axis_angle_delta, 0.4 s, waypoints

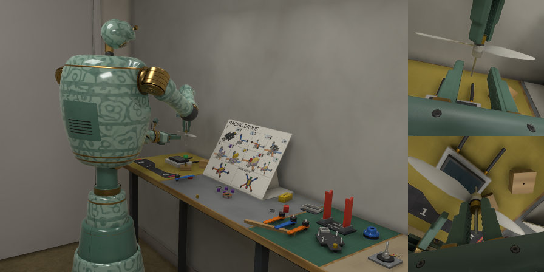R 548 -127 1051, 0 0 -100, 35 -94 0, 15. L 492 -96 1018, 87 -48 -11, -48 -87 -1, 34. Base. Camera -1519 -1202 1483, 89 41 -20, 43 -90 3

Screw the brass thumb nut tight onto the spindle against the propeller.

right position: 0.0 -0.1 0.0; rotation: 0.22 0.23 -0.95 0.1; gripper: 1.1
left position: 4.2 -2.5 -0.5; rotation: -0.24 0.97 0.04 0.7
base: 0.0 0.0 0.0
